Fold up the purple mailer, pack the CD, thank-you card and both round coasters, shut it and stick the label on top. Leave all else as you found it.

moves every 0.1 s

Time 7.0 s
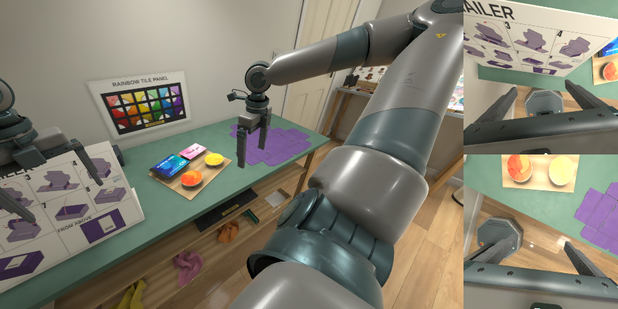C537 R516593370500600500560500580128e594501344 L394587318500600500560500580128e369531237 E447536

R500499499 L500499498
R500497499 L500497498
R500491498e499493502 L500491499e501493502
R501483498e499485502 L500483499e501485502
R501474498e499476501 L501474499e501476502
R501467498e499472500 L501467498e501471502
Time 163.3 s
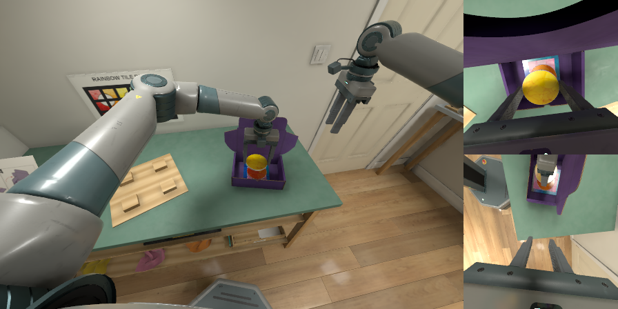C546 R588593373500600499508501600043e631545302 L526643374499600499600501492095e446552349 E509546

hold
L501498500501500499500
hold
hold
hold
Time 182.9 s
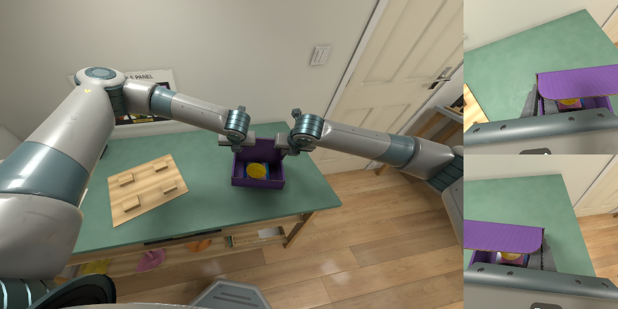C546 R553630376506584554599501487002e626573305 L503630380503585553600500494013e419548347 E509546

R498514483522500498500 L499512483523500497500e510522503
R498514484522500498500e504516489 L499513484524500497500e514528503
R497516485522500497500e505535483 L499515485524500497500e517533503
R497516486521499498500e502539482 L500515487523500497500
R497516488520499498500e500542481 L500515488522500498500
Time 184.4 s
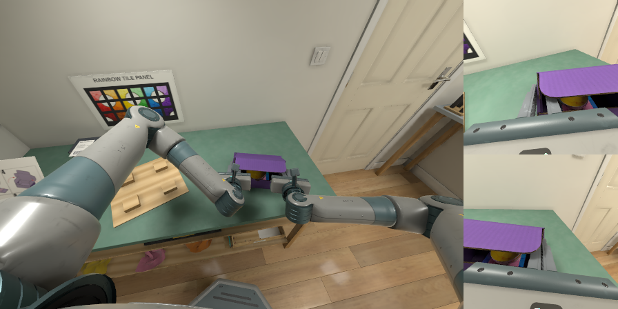C546 R552642368510540591599502488002e628601291 L501642372508541591600497493020e431574347 E509546

L499500499
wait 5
L498498499
hold
hold
hold
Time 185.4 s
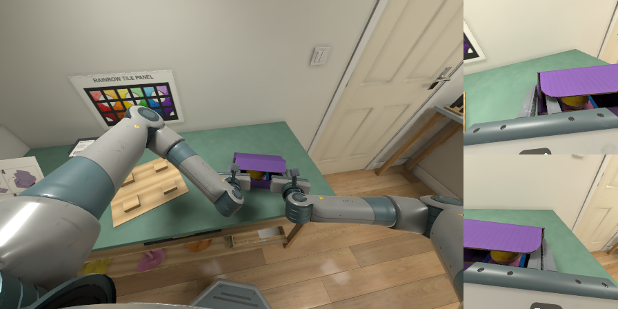C546 R552642368510540591599503488002e628601291 L501642372508541591600497493020e431574347 E509546

L497490479e506500500
L493482462e507500501
L481481463496501502500e490490502
L468486479492503504500e468479500
L469489496490508508500e457464500
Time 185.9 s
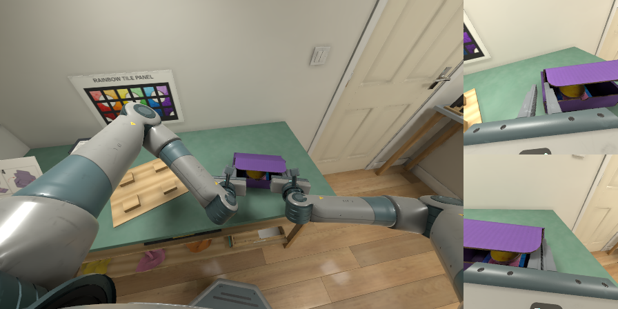C546 R552642368510540591599503488002e628601291 L496637363508544589600499491020e429572348 E509546

L478491504490513512500e460454500
L489490507491517514500e466449499
L494490508491518515503e466455496
L496489507491519516500e461465492
L496488506491519516500e462469490
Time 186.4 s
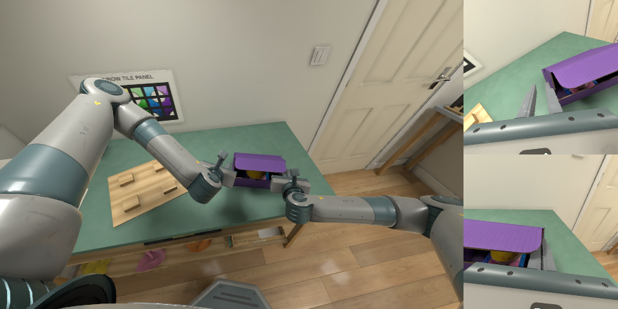C546 R552642368510540591599503488002e628601291 L491634365517557580594514470023e414555347 E509546

L496485503492519516500e468461491
L497481500492519515504e475455490
L497479498492519515500e476457489
L498479496491520515503e478460487
L498479496491520516500e483458487
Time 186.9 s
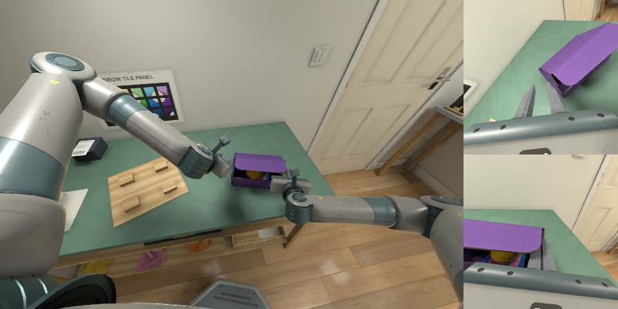C546 R552642368510540591599503488002e628601291 L489628366522570568579528445030e404540343 E509546

L500479496491520516503e492453487
L504480496492519516500e504451490
L509481495492519515504
L512482495492519515500e515461493
L514484495492519516504e518470496
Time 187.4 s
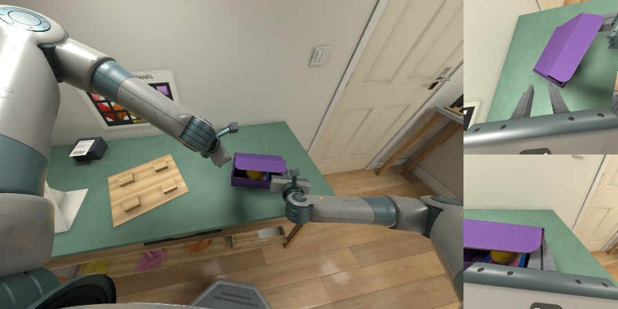C546 R552642368510540591599503488002e628601291 L492620365522583552551536422041e404521339 E509546

L517486495491519516500e524471497
L520489495491519516505e533472499
L525493495491519516500e542472500
L529497495492520515506
L532499495492520515500
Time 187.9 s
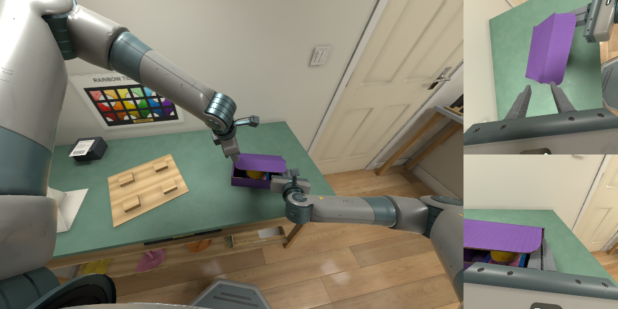C546 R553642368510540591599503488002e628601291 L499617363515591538524534409052e417510338 E509546

L534501495492520515505
L542506495492519516500
L547512494492518515500
L538517495494513511500
R499500499499499500518 L523518496497508506500e535514506
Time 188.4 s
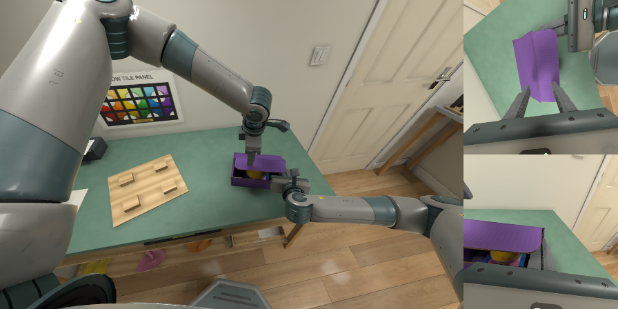C546 R552642367510540591599502488007e627601291 L516621362503597524493524403057e439511341 E509546

L508513497
hold
hold
R500497496
R498490481e502499498
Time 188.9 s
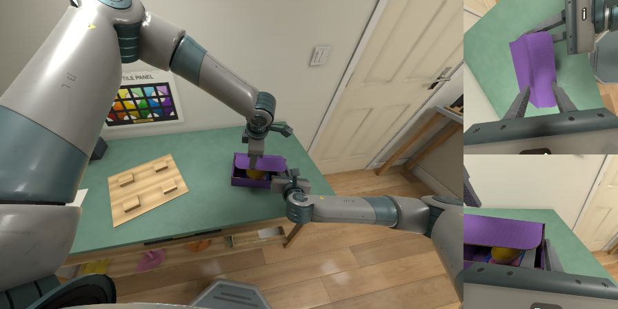C546 R552642367509541591599502489020e628600291 L518623361502597524491524403057e444513341 E509546

R499483464499500500500e505499495
R511483463495500501500e517489488
R526488475490500502500e529475483
R529493495484499503500
R522496509480498505500
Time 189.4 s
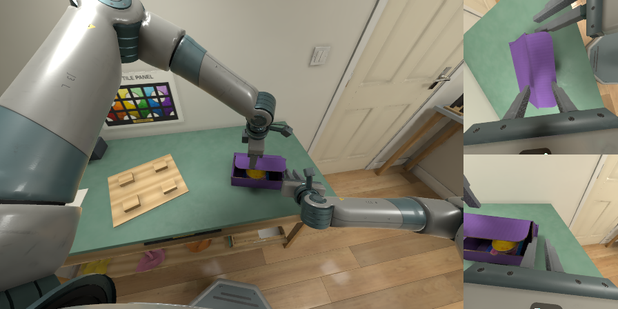C546 R558637358508549587599503489020e635595287 L517623361502597524491524403057e444513341 E509546

R513496518477497506500
R508496521476497507500
R506496523476496507500
R505496524476496507500e503459512
R503498528476496507500
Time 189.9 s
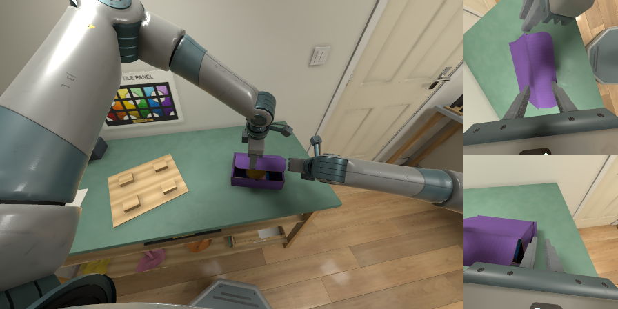C546 R562637366500574568599508492020e640579288 L517623361502597524491524403057e444513341 E509546

R501499531476497507503
R498501534475497508500
R496502535476497508504
R495503536476496508500
R491504536476496508503
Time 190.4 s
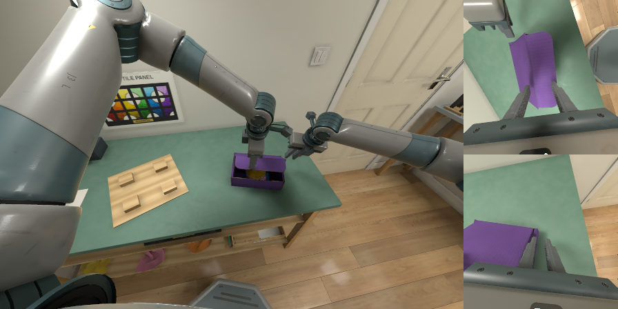C546 R563639381488592537599515493027e634569298 L517623361502597524491524403057e444513341 E509546

R481507536476496507500
R470510535477497507508
R461514533478497507500
R456517531480497506508
R450521526483497505500
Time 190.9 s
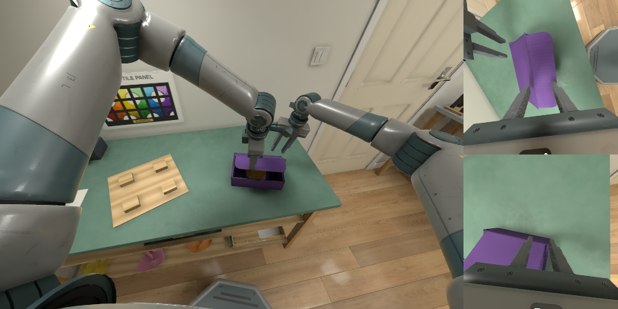C546 R550644395478597505597522492043e612570316 L518623361502597524491524403057e444513341 E509546

R444526520486498504513
R442531511491499502500e422516529
R445534504494500501500
R461526500
R478515499
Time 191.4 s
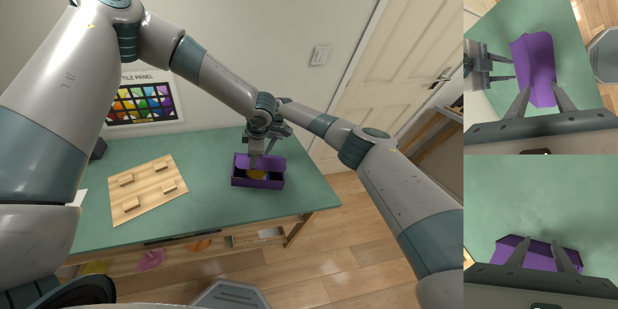C546 R531655399475597493597524490056e584576326 L518623361502597524491524403057e444512341 E509546

hold
hold
hold
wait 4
R499498498
hold
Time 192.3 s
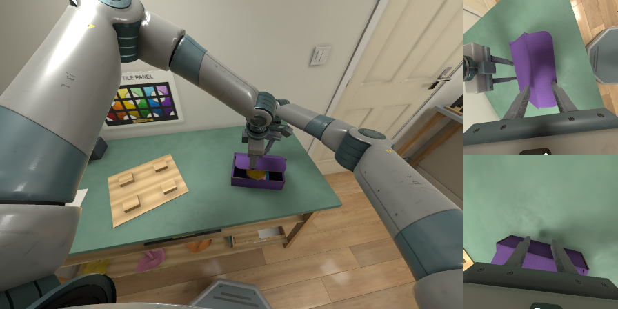C546 R529656399475597494597524490056e582577326 L518623361502597524491524403057e444512341 E509546

hold
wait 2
R500499496 L501498502
R500499493501499500500 L501497504
R500499493 L501501504
L501507503
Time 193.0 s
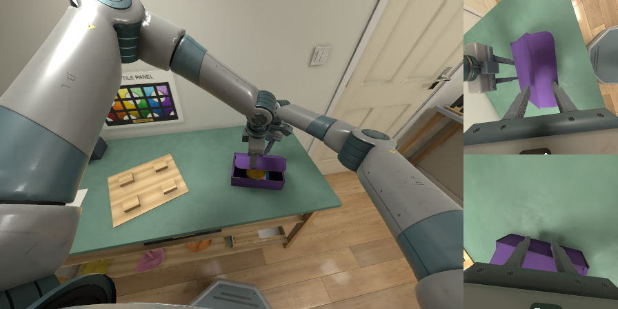C546 R529656397475597494597524491056e584577326 L518623362502597524491524403057e444513341 E509546

L500514503
R499499498 L500519505
L500525505
L500529505
L500530506502500500500e510520506
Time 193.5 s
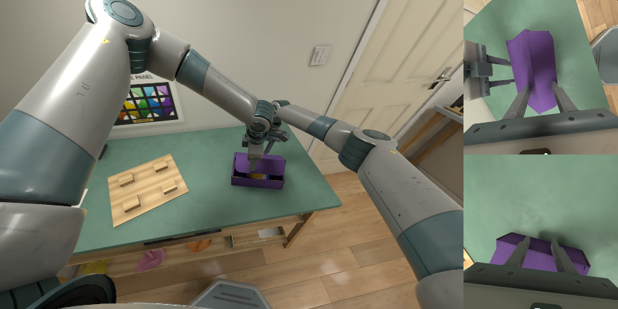C546 R529656397475597495597524491056e585577326 L518632364502597524491524403057e445518343 E509546

L500529507503500500500e510521506
L500525508e507521506
L500523508503500500500e502525507
L499521507505500499500e500525507
L499518504508500499500e501524506
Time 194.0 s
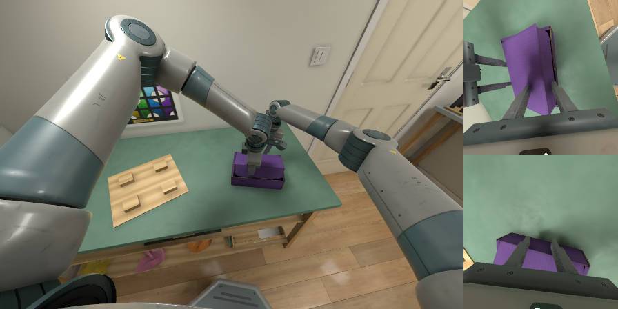C546 R529656398475597495597524491056e585577326 L518641366503596527490528404058e447526345 E509546

L499516500510500499500e504518504
L499514497509500499500e506515503
L499511495505500500500e505511502
L499509494498500500500e501509502
L498507488491500501500e499505501
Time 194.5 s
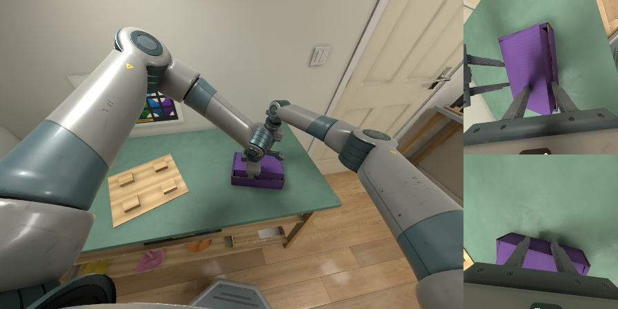C546 R529656397475597495597524491056e585577326 L518645365503594534491534407059e448530346 E509546

L497506481486500501527e494507502
L497510480488500501500e498509502
L498515485e500514503
L499516492
L500516495
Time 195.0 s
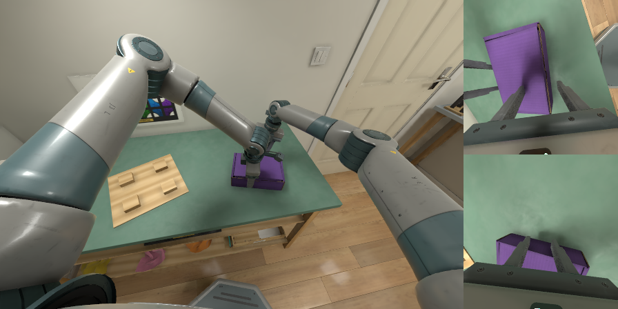C546 R529656397475597494597524491056e585577326 L518650360503597523490524403086e448533347 E509546

L500513497
L500512497
hold
hold
hold
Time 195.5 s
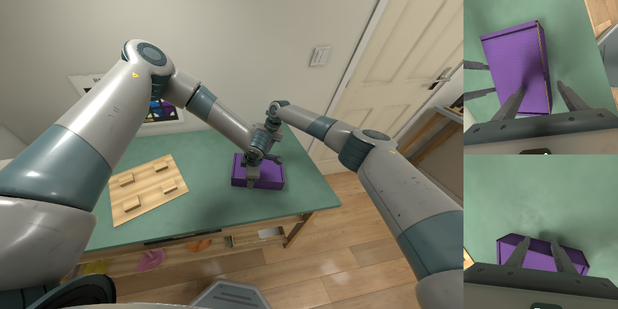C546 R529656397475597494597524491056e585577326 L518653360503597525490525404087e449536348 E509546

hold
hold
hold
R500499500
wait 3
R503488504 L499493496
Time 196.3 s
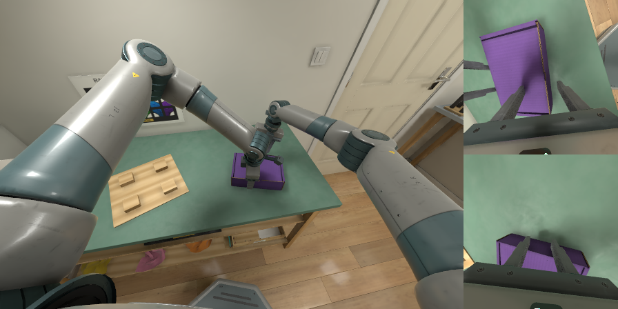C546 R529656398475597494597524491056e585577326 L518653360503597525491525404087e449536348 E509546

R506477507 L499480494
R509465507 L499468492
R511461501500499500500 L495461493
R513467494501496500500 L477467497500499500500e477474495
R516477488501491499500 L456478504
